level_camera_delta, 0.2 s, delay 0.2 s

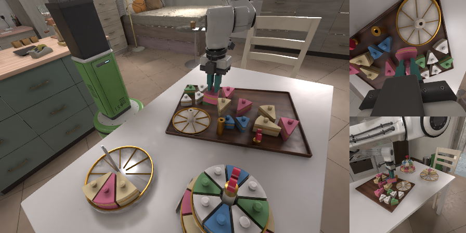R 117 343 540, 0 100 0, -82 0 57, 16. Base. Camera 484, -7 66 75, 99 10 0

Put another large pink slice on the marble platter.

R410500448500516501495 B500500500
